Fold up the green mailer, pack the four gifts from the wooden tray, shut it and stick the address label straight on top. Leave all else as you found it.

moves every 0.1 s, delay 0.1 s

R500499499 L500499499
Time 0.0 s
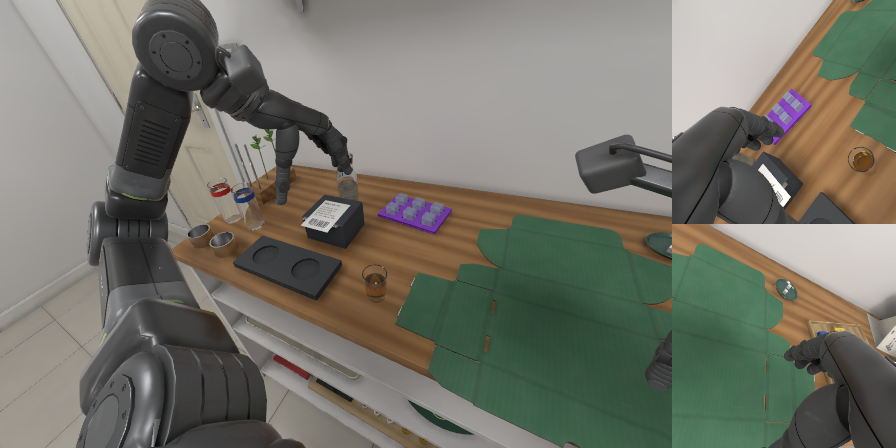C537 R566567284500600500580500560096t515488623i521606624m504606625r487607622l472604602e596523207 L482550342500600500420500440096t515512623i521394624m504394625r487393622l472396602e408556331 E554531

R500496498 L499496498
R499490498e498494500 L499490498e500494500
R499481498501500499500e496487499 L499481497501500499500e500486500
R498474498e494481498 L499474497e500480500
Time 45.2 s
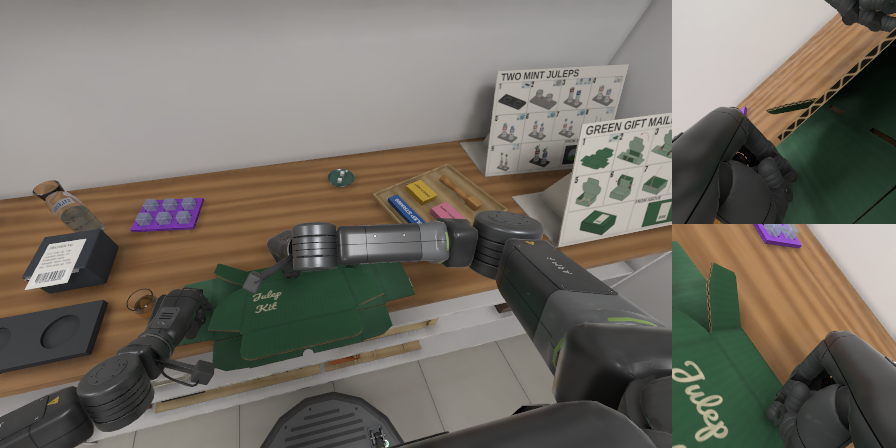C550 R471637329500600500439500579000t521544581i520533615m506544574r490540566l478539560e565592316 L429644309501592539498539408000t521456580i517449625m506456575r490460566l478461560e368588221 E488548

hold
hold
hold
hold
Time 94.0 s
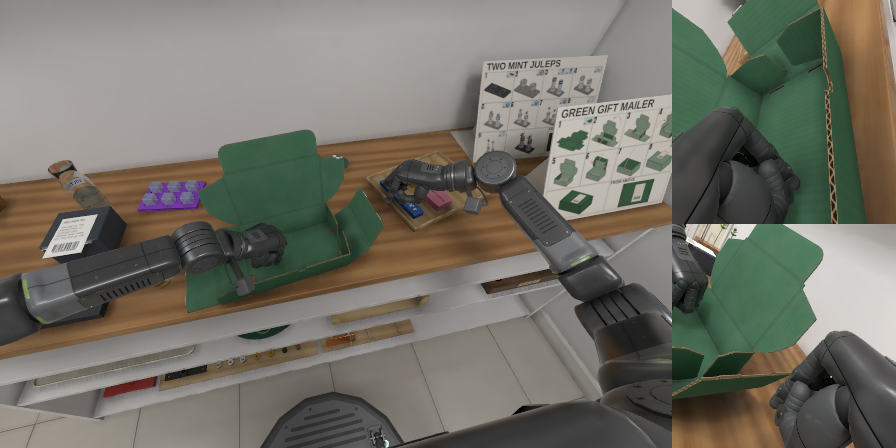C550 R530617366454588512420453537000t521544580i517547624m506544574r490540566l478539560e604600286 L463643340505599516427515433000t521457581i518458622m506456575r490460566l478461560e383580271 E488548

R499501502 Li493478505
Li493477505
Li493476505
R500501502 Li493476505
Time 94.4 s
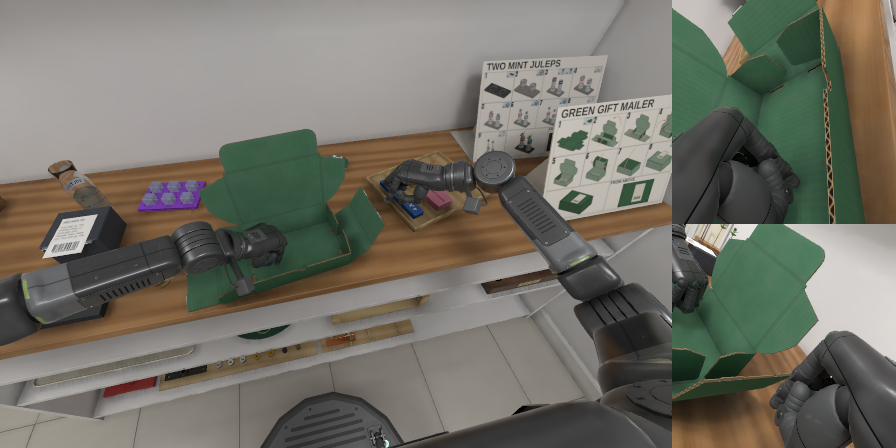C550 R530617366454588512420453537000t521544580i517547624m506544574r490540566l478539560e604600286 L463643340505599516427515433000t521456581i518456623m506456575r490460566l478461560e383580271 E488548

Li492475504
Li492474504
Li492473504
Rt500500502i499504501m500500501
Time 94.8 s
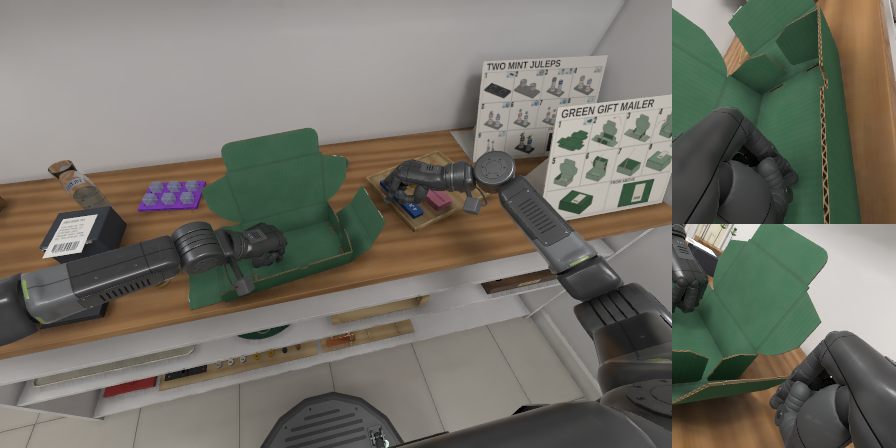C550 R530617366454588512420453537000t521544580i517547624m506544574r490540566l478539560e604600286 L463643340505598517427515433000t521456581i517451625m506456575r490460566l478461560e383580271 E488548

Rt499498517i499518504m499501511r500499505l500500501
Rt497481538i500538504m498514534r499502526l501497514
Rt495458540i501545501m498537546r498529550l499510538
Rt496449523i504538497m499557535r498557547l494543545 Li494483501
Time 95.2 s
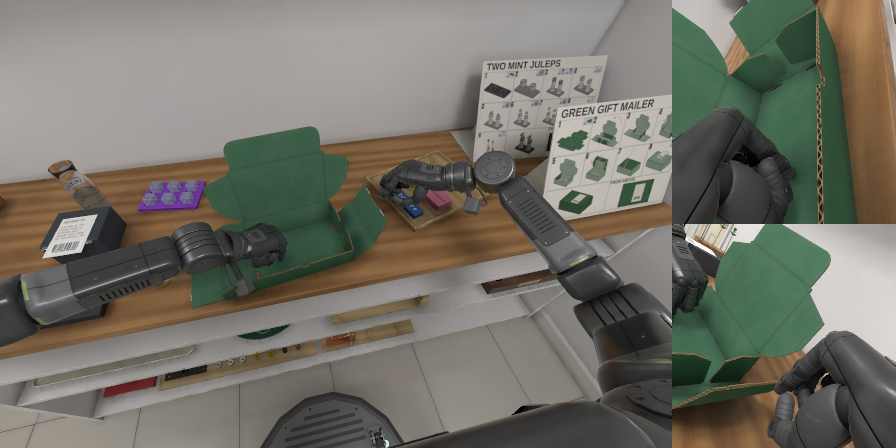C550 R530617366454588512420453537012t519535611i517573629m505550601r489539586l479536570e604600286 L463643340506598517427516433000t521456580i516446626m506456575r490460566l478461560e383580271 E488548

Ri504524495m500541515r499556525l494565525 Li494484501
Rt499483497i503512497m500523501r500532505l496552502
Rt499494498m500511499r500515498l500522494 Li495485502
Rr500509498l500507496 Li495486502
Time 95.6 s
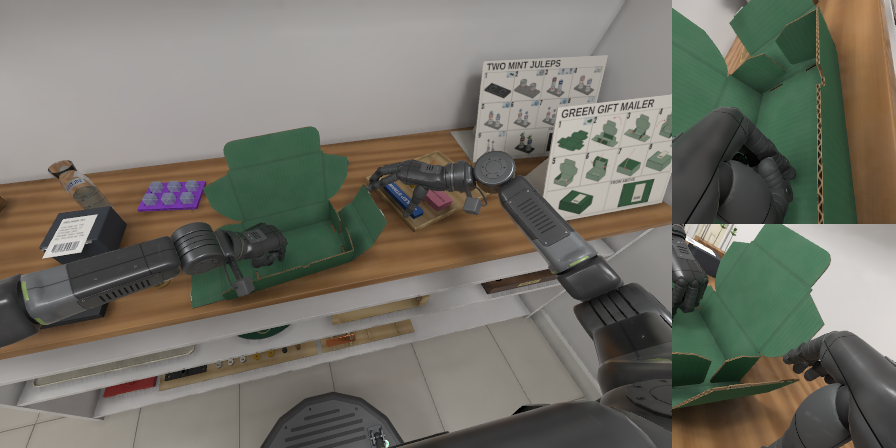C550 R530617366454588512420453537096t515490624i521603625m504601625r488599623l472600605e604600286 L463643340506598517427516433000t521456580i516446626m506456575r490460566l478461560e383580271 E488548

Li495487501
Li496491501
Rl500500501
R500500501500498500500t500510502i500495501m500495500r500494500l500497502 Li496492502
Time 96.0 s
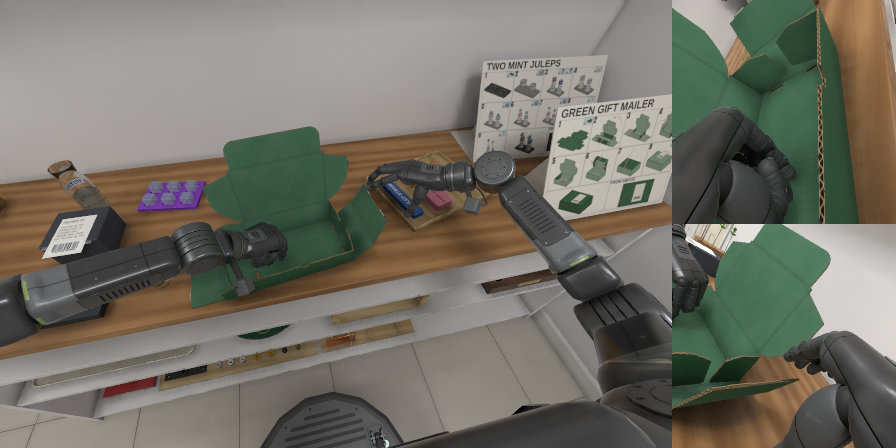C550 R530617366454588512420453537096t515488623i521605625m504606625r488606621l472604602e604600286 L463643341506598517427516433000t521456580i516446625m506456575r490460566l478461560e383580271 E488548

R502501501501496501500t500516502i500489501m500489500r500489500l500493504 Li496492502
R503501501501494502500t500515501i500490500m500488500r500488500l500491505 Li496492501
R503502501501494503500t500511500i500493499m500488500r500488500l500489504 Li497494501
R504501501502494502500t500509499i500492499m500488500r500488500l501491503 Li497495501
